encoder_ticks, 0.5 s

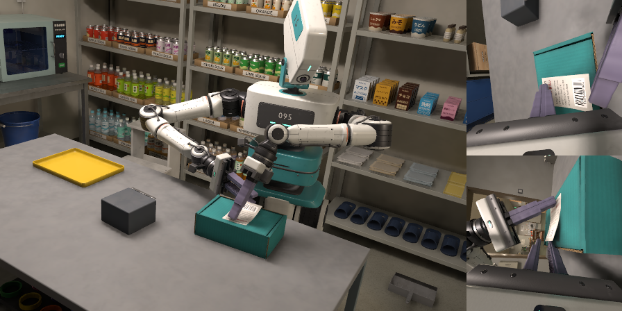R joints 70 56 -90 121 2 -4 -19, 483 1 95, 46 87 -17, -8 -15 -99, 19. L joints 104 17 -99 86 -96 63 -26, 593 -18 88, 44 -25 -86, -88 8 -47, 0. Torso joints 309. Base. Camera 1672 304 718, -89 -28 -37, -34 94 9
2842,2687,1026,3426,2067,1998,1830,19,3233,2246,921,3022,953,2760,1749,0,309,0,0,2048

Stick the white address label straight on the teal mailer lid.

2951,2763,968,3506,2118,1997,1842,33,3254,2262,929,3069,958,2781,1777,0,309,0,0,2048
